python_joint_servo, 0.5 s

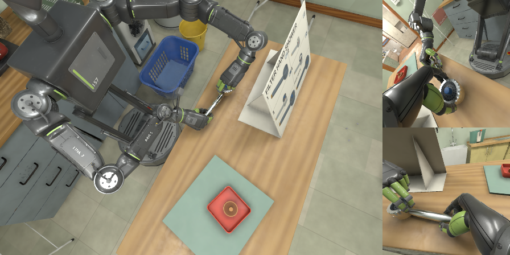R joints 61 25 -87 107 13 -61 127, 507 64 14, 19 66 -72, 96 -28 0, 10, tips 16 28 124, 15 62 125, 7 44 66, -10 42 59, -22 41 53. L joints 82 31 -85 50 121 -92 -99, 545 203 48, 0 -1 -100, 46 89 -1, 61, tips 15 -6 124, 24 -83 125, 6 -82 125, -10 -42 57, -22 -41 51. Torso joints 403. Base. Camera 630 -249 783, -21 27 -94, 92 38 -9
right.servo_j([1.070, 0.432, -1.510, 1.862, 0.221, -1.073, 2.214])
right.gripper.move(0.010)
right.move_thumb(0.016, 0.028, 0.124)
right.move_index(0.015, 0.062, 0.125)
right.move_middle(0.007, 0.044, 0.066)
right.move_ring(-0.010, 0.042, 0.059)
right.move_little(-0.022, 0.041, 0.053)
left.servo_j([1.432, 0.542, -1.478, 0.873, 2.114, -1.607, -1.729])
left.gripper.move(0.061)
left.move_thumb(0.015, -0.006, 0.124)
left.move_index(0.024, -0.083, 0.125)
left.move_middle(0.006, -0.082, 0.125)
left.move_ring(-0.010, -0.042, 0.057)
left.move_little(-0.022, -0.041, 0.051)
torso.move(0.403)
base.move(0.000, 0.000, 0.000)

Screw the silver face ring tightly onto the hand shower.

right.servo_j([1.069, 0.434, -1.511, 1.864, 0.220, -1.073, 2.214])
right.gripper.move(0.000)
right.move_thumb(0.016, 0.039, 0.121)
right.move_index(0.017, 0.052, 0.122)
right.move_middle(0.007, 0.045, 0.063)
right.move_ring(-0.010, 0.043, 0.056)
right.move_little(-0.022, 0.042, 0.052)
left.servo_j([1.456, 0.483, -1.523, 0.787, 2.120, -1.689, -1.874])
left.gripper.move(0.047)
left.move_thumb(0.015, -0.019, 0.124)
left.move_index(0.023, -0.076, 0.125)
left.move_middle(0.006, -0.075, 0.124)
left.move_ring(-0.010, -0.043, 0.056)
left.move_little(-0.022, -0.042, 0.051)
